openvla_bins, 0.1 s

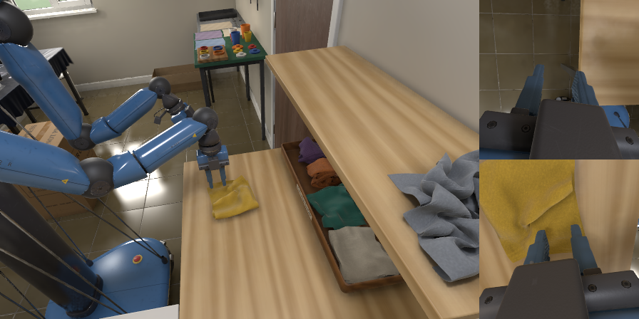R -74 75 867, 11 84 53, -98 19 -10, 32. L -168 -100 1032, 49 67 56, -2 65 -76, 40. Base. Camera 668, -8 -76 -65

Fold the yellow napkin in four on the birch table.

129 128 124 128 128 128 99 128 128 128 128 128 128 109 128 128 128
